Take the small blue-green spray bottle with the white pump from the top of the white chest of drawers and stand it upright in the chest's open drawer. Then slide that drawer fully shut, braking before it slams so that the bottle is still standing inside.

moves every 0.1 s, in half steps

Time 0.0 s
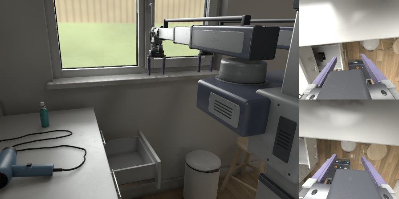C518 R592574621500600500595500532080e600512597 L511574594500600500595500532080e519512570

R501498498 L501498498
R501498494 L498498496
R503498488 L491498492502498501500
R507498474 L477498481502496501500
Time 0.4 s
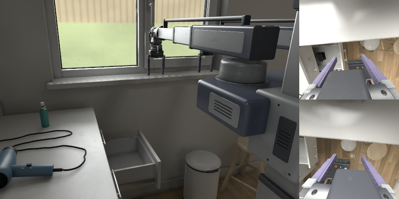C518 R593574620500600500595500532080e600512596 L510574593500600500595500532080e519512570

R514496459 L461496468504492500500
R517496450 L443496455506488501500
R517496447 L427496443508486503500
R514498455 L416496438507484504500
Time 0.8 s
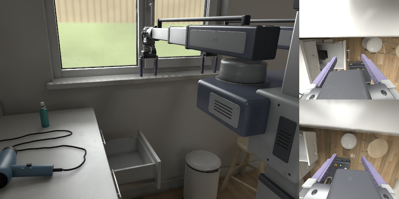C518 R596574610500600500595500532080e603512587 L497574584498600505591500540080e510512560

R510498469 L411496435507484504500
R505498484 L409496434508484505500
L410496432508482505500
L410496432508482505500
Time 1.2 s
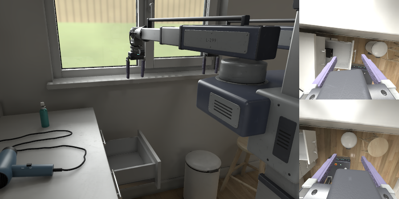C518 R597574607500600500595500532080e605512583 L478574570494599510586500552080e497512544

L410496432507482504500
L410494432507484504500
L410494432507484507500
L410494432507482507500
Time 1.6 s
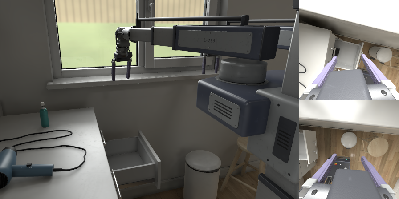C518 R597574607500600500595500532080e605512583 L459573555489598514579500562080e483512529

L410494432506482506500
L408494433506482506500
L408492433507482507500
L410492432506484509500
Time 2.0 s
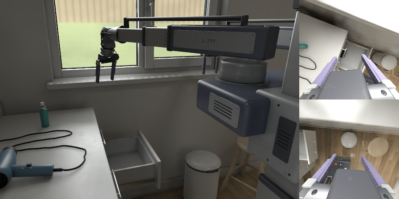C518 R597574607500600500595500532080e605512583 L440573541483597518570499571080e470512515

L409492431505484508500
L409492431505482508500
L410492432505482508500
L410492432505482508500
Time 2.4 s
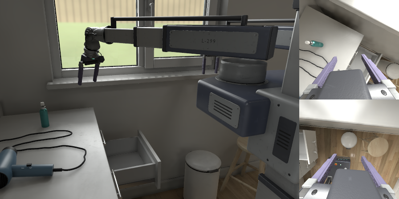C518 R597574607500600500595500532080e605512583 L423572528477596518562500579080e458512502

L410490432505482508500
L410490432506482509500
L410490432505484508500
L410490432505484508500
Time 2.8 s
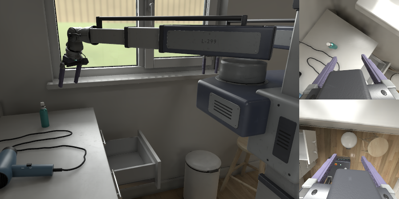C518 R597574607500600500595500532080e605512583 L404570514470593519552499586080e445512490

L412490433504484509500
L422490440504484509500
L438492452503486507500
L456492465501490506500
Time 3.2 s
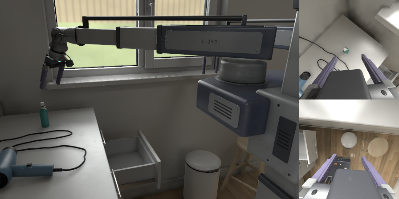C518 R597574607500600500595500532080e605512583 L386569501462591517541499591080e434512480

L473494479
L489496491
hold
hold
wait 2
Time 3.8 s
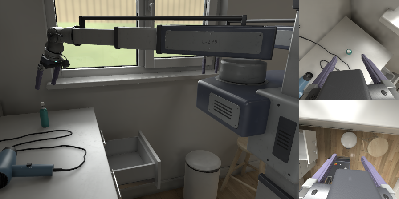C518 R597574607500600500595500532080e605512583 L383569499461591517540500592080e431512478

R503498499
R504498498 L504496500
hold
R503498499
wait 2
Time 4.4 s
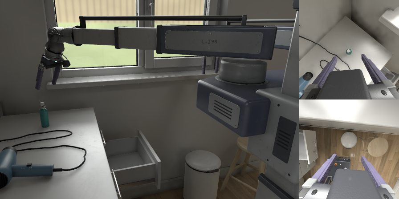C518 R597574607500600500595500532080e605512583 L384569499461591517540500592080e431512478

hold
R503506499e500508500 L501504498e500508500
R503518499e500520500 L501516498e500520500
R500532500e500532500 L501530498e500532500
R500542500e500540500 L502540501e499540502
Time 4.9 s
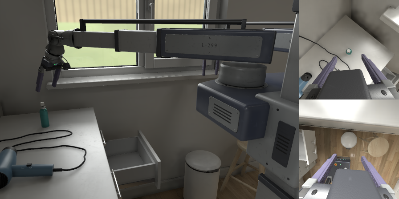C518 R597577607500600500595500532080e605515583 L384571499461591517540500592080e431515478

R500552500e500546500 L502550501e496546502
R503558499e501546498 L503556499e493546503
R503558499e500546500 L501554498e494546501
R503556499e500546500 L501552498e497546501
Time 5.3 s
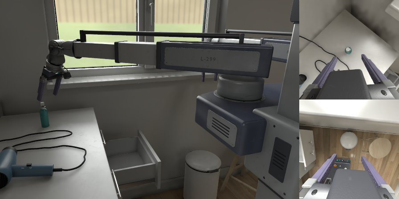C518 R597588607500600500595500532080e605525583 L384583499463591516540500592080e430525479

R501558498e500546500 L503552499502498504500e499546502
R501556498e500546500 L503550499e500546500
R500558500e500546500 L502552501e499546502
R502558501e500546500 L500552500e497546501
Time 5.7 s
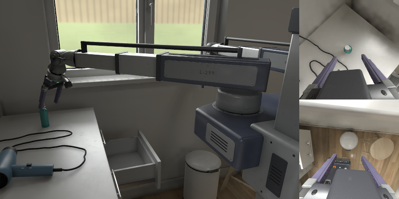C518 R597598607500600500595500532080e605535583 L384593499462591516539500592080e431535479

R502556501e500544500 L502552501e497544501
R503558499e500546500 L503554499e498546499
R501556498e500546500 L503552499e500546500
R501556498e500546500 L501550498e500546500
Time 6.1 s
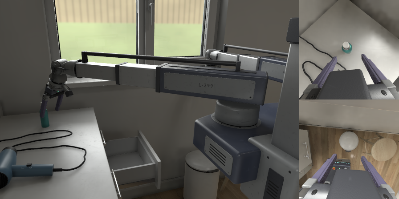C518 R597608607500600500595500532080e605545583 L384603499463591516539500592080e430545479

R500550500e500546500 L501544498e504546498
R502538501e500540500 L501534498e507540497
R503522499e500524500 L502518501e504524498
hold
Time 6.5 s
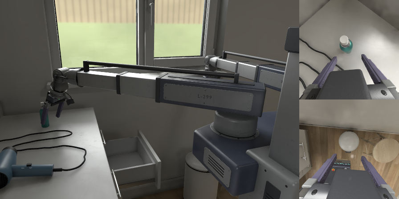C518 R597616607500600500595500532080e605553583 L384610499461591517539500592080e431553478

hold
L501496498
R500498500
hold
L496496502500500500494
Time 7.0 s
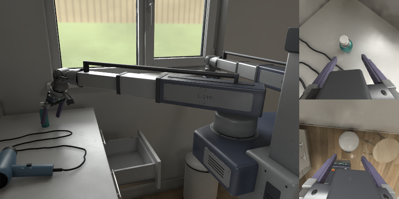C518 R597616607500600500595500532080e605553583 L384610499461591517539500592080e431553478

L487496506
L475498510500502500482
L460498515
L457496516500500500460
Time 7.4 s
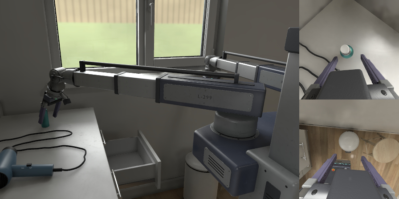C518 R597616607500600500595500532080e605553583 L378610501461591517540500592070e426553480

L464496513500500500463
L478496510
L491496504
hold
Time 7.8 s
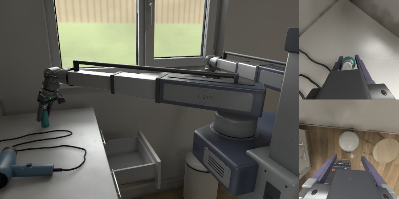C518 R597616607500600500595500532080e605553583 L373610503462591517540500592035e420553482

L503496499499500502496
hold
L502496501500500500495
hold
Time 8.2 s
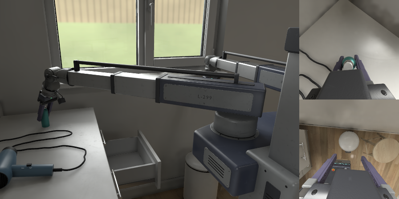C518 R597616607500600500595500532080e605553583 L373610503461591517540500592034e421553483

hold
hold
L501494498502500504500
L502488501505500508500
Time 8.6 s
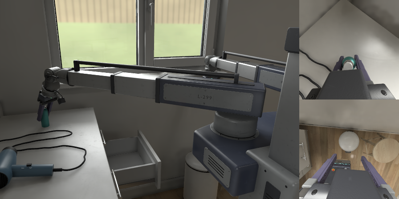C518 R597616607500600500595500532080e605553583 L373610503461590517540500592034e421553482

L503480502508500514500
L507472507509500520500
L522466514511502524500
L537462523512504526500
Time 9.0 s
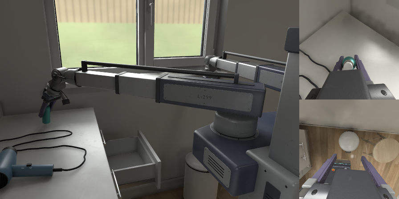C518 R597616607500600500595500532080e605553583 L374606505450583523541500591034e429553480

L558460532511508524500
L574464539511512521500
L586470544509514515500
L591478547507514511500
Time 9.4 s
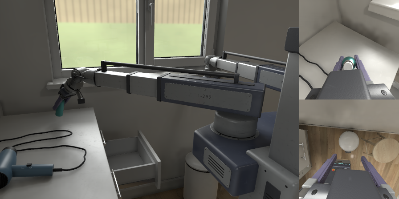C518 R597616607500600500595500532080e605553583 L389599513440573533547499588034e449553481

L593486547503514507500
L600494548501516503500
L601496549500516500500
L600498548501514498500
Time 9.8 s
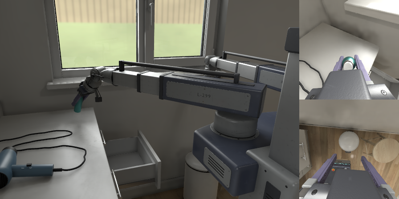C518 R597616607500600500595500532080e605553583 L411598524442570541558500582034e467553484

L600500548499514497500
L599504545498516496500
L599512545494516491500
L599522545490514486500
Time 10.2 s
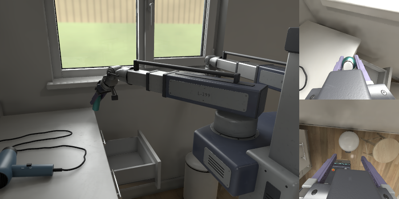C518 R597616607500600500595500532080e605553583 L432600534449574544566500575034e482553489

L598530543485514483500
L598532540481516481500
L594532538481514481500
L588528536481512481500
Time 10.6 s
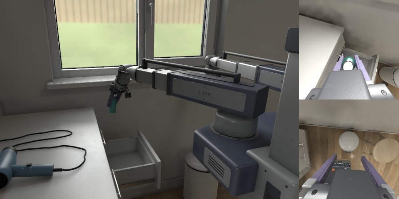C518 R597616607500600500595500532080e605553583 L450606542462584540572500569034e491553499

L575522531483510485500
L559516523487510487500
L538508514493506493500
L521502508496504495500
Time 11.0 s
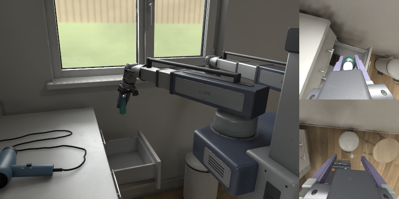C518 R597616607500600500595500532080e605553583 L463610548472590533577500564034e496553507

L510500504
hold
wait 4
L499498497
hold
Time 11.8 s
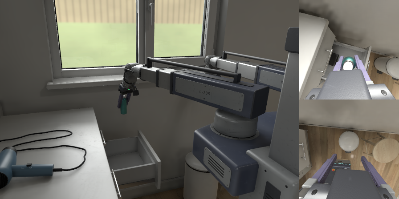C518 R597616607500600500595500532080e605553583 L463610548473591533577500564034e496553508

L499498497
hold
hold
hold
R501502498 L500502500
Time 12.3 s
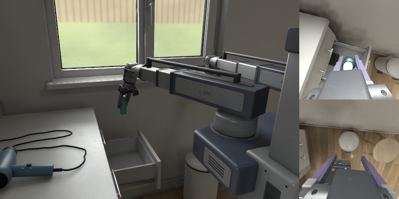C518 R597616607500600500595500532080e605553583 L463610548473591533577500564034e496553508

R501510498e500512500 L500508500e502512501
R500518500e500520500 L501518498e502520501
R502526501e500528500 L501526498e503528499
R502534501e500536500 L501532498e502536501
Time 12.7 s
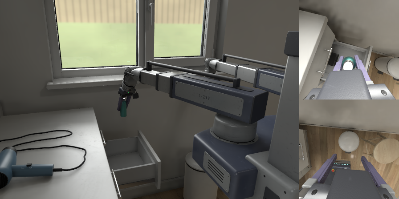C518 R597621607500600500595500532080e605557583 L463615548473591533577500564034e496557508

R501540498e500540500 L500540500e501540503
R501548498e501544498 L500548500e498544503
R501556498e500546500 L500554500e496546507
R500556500e500546500 L501556498e497546505
